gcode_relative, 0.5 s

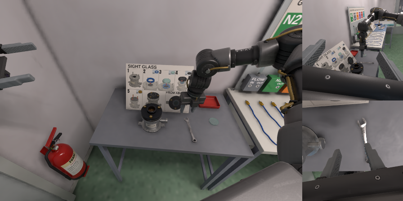R 496 -366 134, 8 1 -100, -25 -97 -3, 50. L 554 181 476, 0 -100 4, -94 -1 -34, 110. Base. Camera 128 -28 635, 69 -25 -68, -34 -94 0

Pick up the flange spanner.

T1 G91 G1 X-14.2 Y-35.1 Z-27.6 A-0.5 B3.7 C-0.7 S49.9
